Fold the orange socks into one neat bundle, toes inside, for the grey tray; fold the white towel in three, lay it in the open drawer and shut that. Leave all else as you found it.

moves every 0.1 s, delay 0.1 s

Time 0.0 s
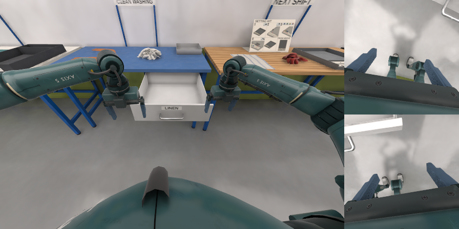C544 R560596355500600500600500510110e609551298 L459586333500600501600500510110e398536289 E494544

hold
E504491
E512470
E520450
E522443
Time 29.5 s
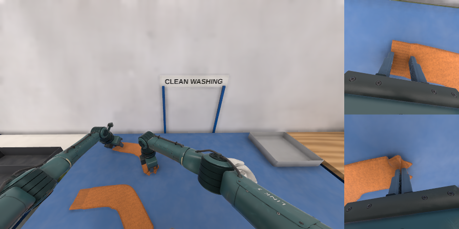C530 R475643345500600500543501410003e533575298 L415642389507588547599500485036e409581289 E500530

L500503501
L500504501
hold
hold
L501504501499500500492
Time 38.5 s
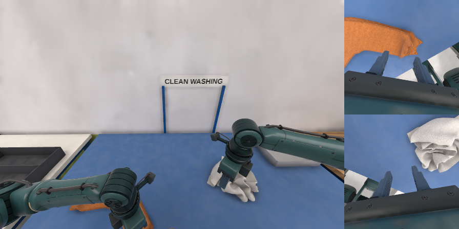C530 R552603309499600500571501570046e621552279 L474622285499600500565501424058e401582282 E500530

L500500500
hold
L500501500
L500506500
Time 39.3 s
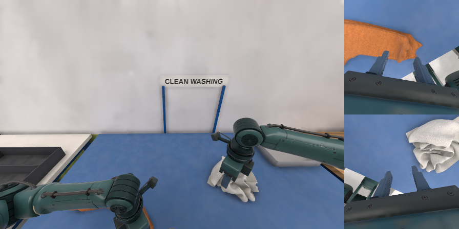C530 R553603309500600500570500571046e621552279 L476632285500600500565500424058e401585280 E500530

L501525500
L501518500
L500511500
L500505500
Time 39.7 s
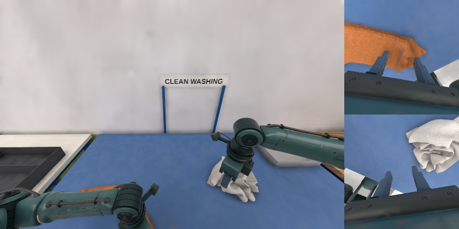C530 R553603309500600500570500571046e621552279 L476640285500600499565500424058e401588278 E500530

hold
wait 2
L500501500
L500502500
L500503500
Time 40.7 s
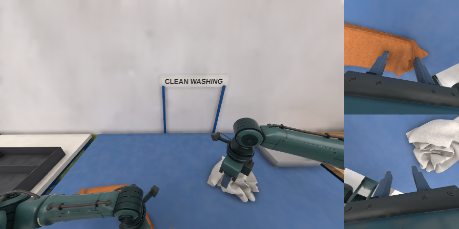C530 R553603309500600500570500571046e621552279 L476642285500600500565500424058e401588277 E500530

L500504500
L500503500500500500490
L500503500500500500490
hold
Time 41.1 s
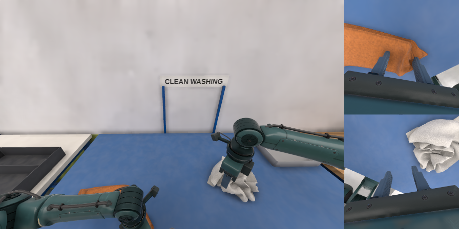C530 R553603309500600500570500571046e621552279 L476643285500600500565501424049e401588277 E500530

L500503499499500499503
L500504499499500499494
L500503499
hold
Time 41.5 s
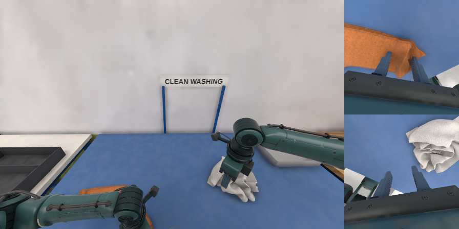C530 R553603309500600500570500571046e621552279 L476643286500600501565501424043e401588277 E500530

hold
L500504498499500500492
hold
L500503498
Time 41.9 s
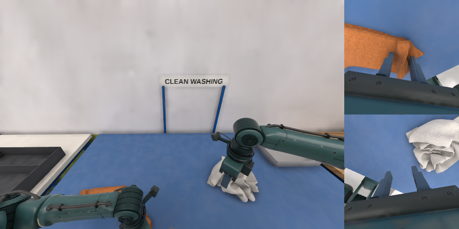C530 R553603309500600500570500571046e621552279 L476643285500600501565501424035e401588277 E500530

hold
L500503499499500500493
hold
L500504499
hold
L500503499499500499493
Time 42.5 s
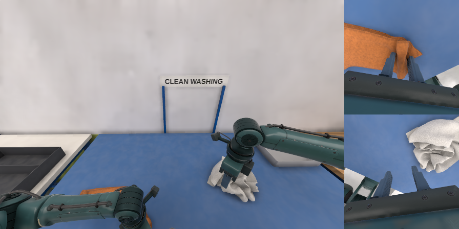C530 R553603309500600500570500571046e621552279 L476643285500600501565501424029e401588277 E500530

hold
hold
hold
L500504498499500500492
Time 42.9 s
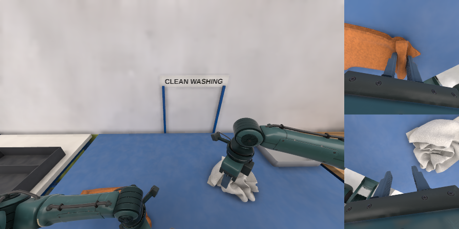C530 R553603309500600500570500571046e621552279 L476643285500600501565500424022e401588277 E500530

hold
hold
hold
L499503499499500500494
hold
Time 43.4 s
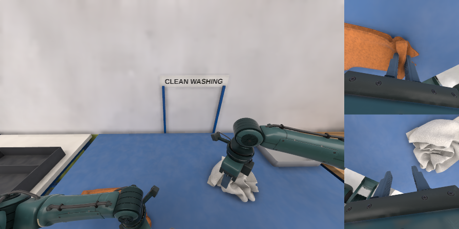C530 R553603309500600500570500571046e621552279 L476643285500600501565500424011e401588277 E500530

hold
hold
L500504499499500500495
L500504499499500500495
hold
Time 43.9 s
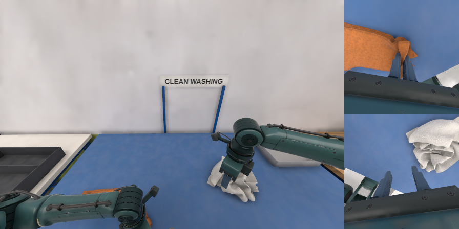C530 R553603309500600500570500571046e621552279 L476643285500600500565500424007e401588277 E500530

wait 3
L498496501499499499500
L495490502499498498500
L491481506498496497500
R500499500 L487473510496495495500
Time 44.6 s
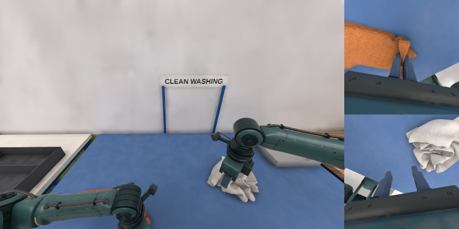C530 R553603309500600500570500571046e621552279 L475641286502600499566499425007e399587276 E500530

L483471514494493492500
L480474516493492489500
L477480518492491487500
L475486519491490486500
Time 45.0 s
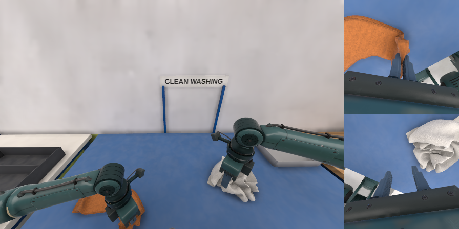C530 R553603309500600500570500571046e621552279 L468629291514599492572485432007e388578272 E500530

L475496520489489486500
L475504522489489485500
L476511520490491486500
L478516517491492489500
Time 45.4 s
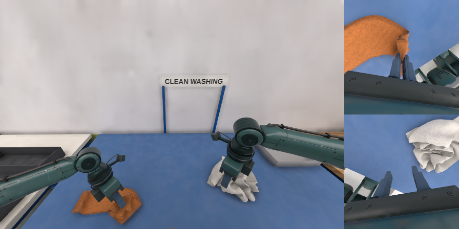C530 R553603309500600500570500571046e621552279 L455627302540590481575456451006e378570260 E500530

L483519514492493492500
L486521511493495493500
L489518509495496495500
L491514507496497497524
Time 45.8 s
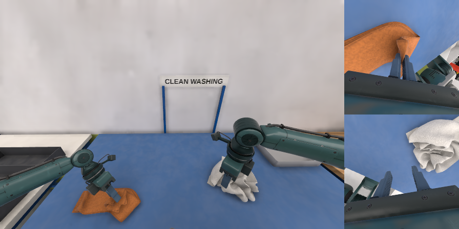C530 R553603309500600500570500571046e621552279 L447635307553581475572441464006e379573259 E500530

L493507505498499498500
L495501503
L497498501
L498498501500499500500
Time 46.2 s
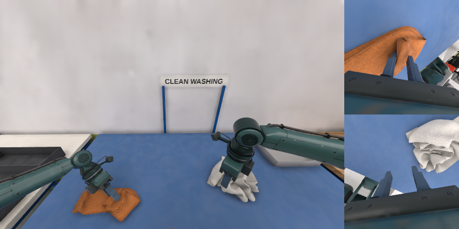C530 R553603309500600500570500571046e621552279 L444637309556579473571438466030e380574259 E500530

hold
hold
hold
L497495499
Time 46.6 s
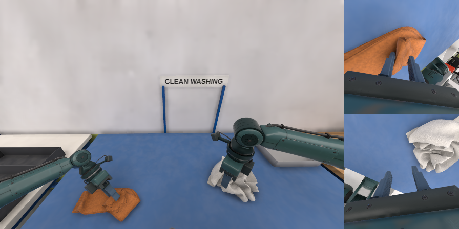C530 R553603309500600500570500571046e621552279 L444637310556579474571438467030e380574259 E500530

L494487499
R500500500500499500500 L489478500500500501500
R500500500500496500500 L485473501500500502527
R500500500500490500500 L483476501501497504500
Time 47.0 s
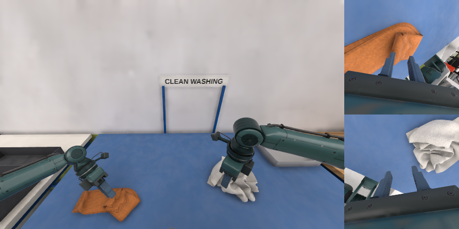C530 R553603309500600500569500572046e621552279 L440630309555579474572439467030e378571258 E500530

R500500500500483500500 L482483500501495506500
R500500500500476500500 L482491500502493509500
R500500500500471500500 L483497500502492511500
R500500500500470500500 L483499500502492512500
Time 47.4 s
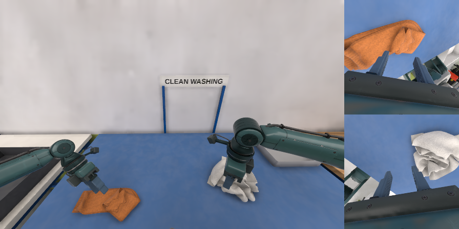C530 R553603309500600500545500589046e621552279 L433624309548586481581448472057e374564254 E500530

R500500500500469500500 L483499500502491513500
R500500500500469500500 L484500500502491513500
R500500500500469500500 L483500501503492512500
R500500500500469500500e502497499 L483499501503492512500
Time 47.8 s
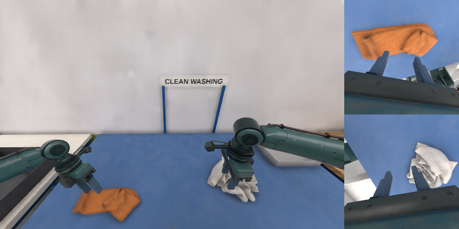C530 R553603309500600500499500600046e621552279 L425623310533594489592466483057e372560250 E500530

R500500500500469500500 L483499500502491512500
R500500500500469500500 L483499500502491512500
R500501500500469500500 L483499500502492513500
R500500500500471500500 L484500500502492512500
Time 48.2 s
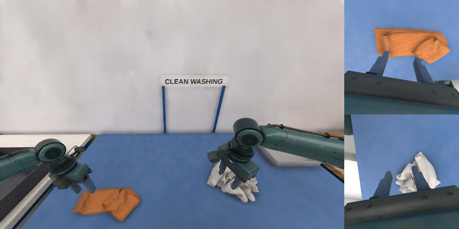C530 R553603309500600500448500585046e621552279 L416623310513599496599487496057e371557248 E500530

R500500500500473500500 L485500500502492511500
R500500500500479500500 L488500500502494508500
R500500500500487500500 L493500501501497505500
R500500500500494500500 L497500500
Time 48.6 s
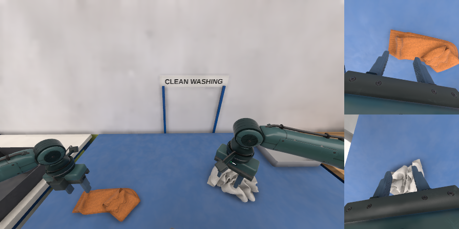C530 R553603309500600500424500564046e621552279 L411623310501600499600499505057e371557247 E500530

hold
hold
L501506500
L502513500501500500500
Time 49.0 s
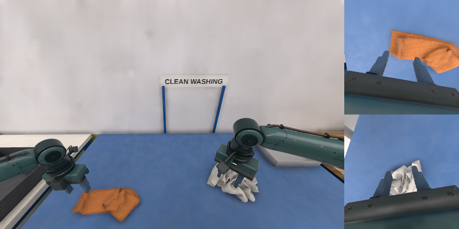C530 R553603309500600500423500563046e621552279 L411624310500600499600500505057e371557247 E500530

L503522500
L503528500
L503529500
L501525500
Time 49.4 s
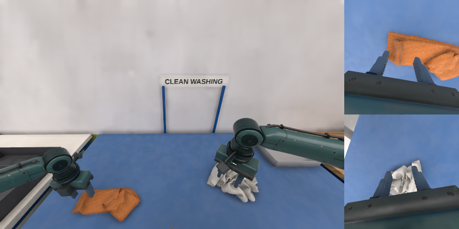C530 R553603309500600500423500564046e621552279 L412635310500600500600500505057e372561249 E500530

L501519500
L500512500
hold
L500501500
